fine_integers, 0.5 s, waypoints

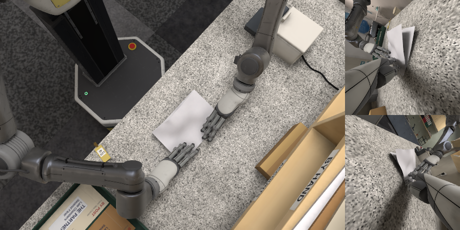R 606 -220 -13, 33 9 -94, -15 99 4, 39, tips 31 105 100, 29 155 104, 5 166 110, -19 156 105. L 639 53 5, 52 -6 -85, 29 95 11, 40, tips 30 -104 101, 27 -156 104, 5 -166 110, -19 -156 105. Camera 623 -233 953, -15 17 -97, 75 66 -1
60608,-21973,-1332,-1988,27903,933,3852,3071,10547,9961,2871,15455,10409,490,16582,11033,-1901,15619,10481,63891,5320,456,4226,25573,408,4034,3037,-10437,10132,2724,-15603,10373,475,-16577,11040,-1876,-15650,10509

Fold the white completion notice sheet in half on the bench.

60648,-22071,-1562,-2000,27880,800,4315,2965,10116,10474,2896,15471,10505,495,16572,11045,-1905,15619,10478,63985,6802,253,4273,25553,495,3842,3061,-10430,10136,3129,-15427,10550,481,-16504,11051,-1921,-15613,10545
